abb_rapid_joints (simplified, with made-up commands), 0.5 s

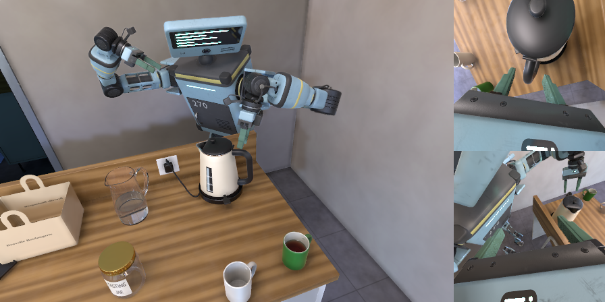R joints 112 31 -39 100 -44 92 -38, 344 -73 1329, -38 74 -56, 81 55 18, 110. L joints 131 81 -82 123 99 -93 -32, 413 372 1132, 31 -10 -94, -92 -27 -28, 56. Torso joints 448. Camera 1095 757 1626, -69 -46 -56, -53 85 -5
T_ROB_R: MoveAbsJ [111.5,30.8,-38.9,100.4,-44.1,91.7,-37.8], v10, fine, tool0;
T_ROB_R: g_MoveTo 110.0;
T_ROB_L: MoveAbsJ [130.6,80.8,-82.4,122.8,98.7,-92.9,-31.5], v10, fine, tool0;
T_ROB_L: g_MoveTo 56.3;
Set_torso [447.8];

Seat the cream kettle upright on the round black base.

T_ROB_L: MoveAbsJ [133.7,80.1,-78.4,120.9,102.7,-98.8,-31.6], v100, fine, tool0;
